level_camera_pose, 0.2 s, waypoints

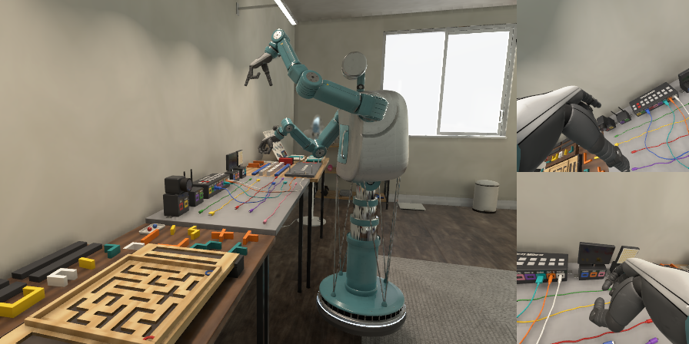R 26 248 1972, -34 90 -26, -62 0 78, 9, tips 18 30 106, 18 64 108, 6 43 74. L 0 -131 1639, 0 100 0, 100 0 -3, 72, tips 15 12 123, 16 -106 124, 6 -44 74. Base. Camera 436, 0 18 98, 100 0 0
R507562743466590474438500578009t500500500i500500500m500500500 L500467660500600500600500497072t500500500i500500500m500500500 B500500500

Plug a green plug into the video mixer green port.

R506562743467590474438500578009m500500499 Lm500500501 B504490478
